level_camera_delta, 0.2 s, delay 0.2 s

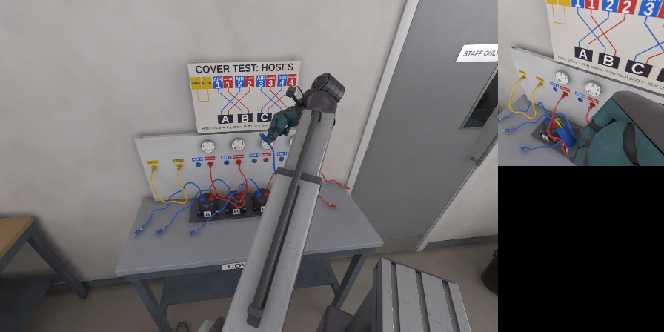R 69 353 650, -49 82 -29, -28 17 94, 0, tips 17 45 123, 16 61 122, 6 34 73, -8 29 63, -16 29 72. Base. Head -64 35. Camera 1696, 0 58 82, 100 0 0

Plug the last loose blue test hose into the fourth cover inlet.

R568503504500501499500t501520490i503483495m501499498r500500500l502500499
